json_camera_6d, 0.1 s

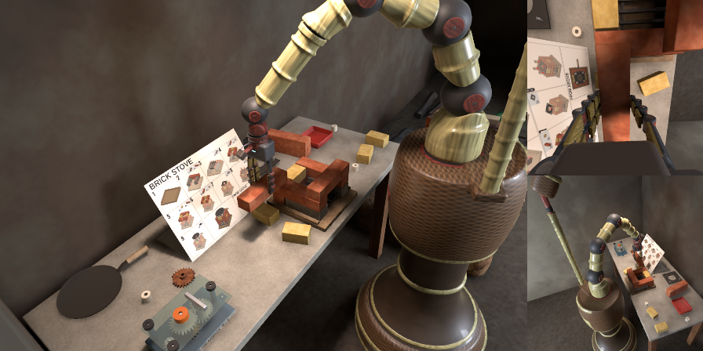R -2 32 1260, 8 80 59, 78 32 -54, 54. Base. Camera 949, -9 -80 -59
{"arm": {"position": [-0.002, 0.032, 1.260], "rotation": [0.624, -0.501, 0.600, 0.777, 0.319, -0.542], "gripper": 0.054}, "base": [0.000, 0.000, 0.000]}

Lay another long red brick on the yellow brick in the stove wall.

{"arm": {"position": [0.026, -0.006, 1.286], "rotation": [0.621, -0.508, 0.597, 0.779, 0.319, -0.540], "gripper": 0.040}, "base": [0.000, 0.000, 0.000]}
